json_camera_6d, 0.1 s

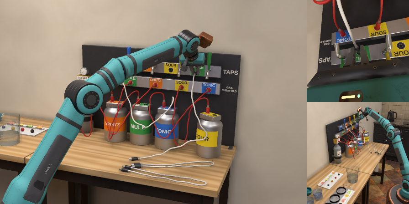R 206 -146 1968, 24 55 80, -95 -6 32, 14. Camera 1493, 3 -97 -24
{"arm": {"position": [0.206, -0.146, 1.968], "rotation": [-0.218, 0.835, -0.505, -0.947, -0.055, 0.318], "gripper": 0.014}}

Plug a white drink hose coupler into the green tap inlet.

{"arm": {"position": [0.208, -0.148, 1.973], "rotation": [-0.215, 0.839, -0.500, -0.948, -0.056, 0.312], "gripper": 0.000}}
